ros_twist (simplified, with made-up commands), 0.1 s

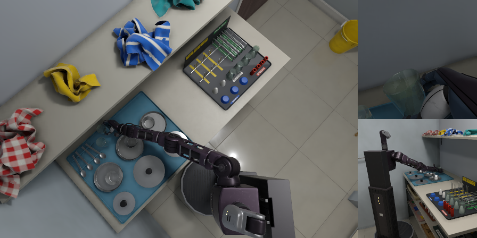R 729 -384 37, 79 35 -50, 41 -91 0, 41, tips 12 10 104, 21 64 105, 5 63 105, -8 33 49, -18 33 44. Base. Camera 282 -178 1290, 0 -21 -98, -100 0 0

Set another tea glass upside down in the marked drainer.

twist: {linear: {x: -0.003, y: -0.001, z: 0.003}, angular: {x: 0.00, y: 0.00, z: 0.00}}
gripper: {position: 0.026}
thumb: {thumb_x: 0.000, thumb_y: 0.000, thumb_z: 0.000}
index: {index_x: 0.000, index_y: 0.000, index_z: 0.000}
middle: {middle_x: 0.000, middle_y: 0.000, middle_z: 0.000}
ring: {ring_x: 0.000, ring_y: 0.000, ring_z: 0.000}
little: {little_x: 0.000, little_y: 0.000, little_z: 0.000}
cmd_vel: {linear: {x: 0.000, y: 0.000}, angular: {z: 0.00}}
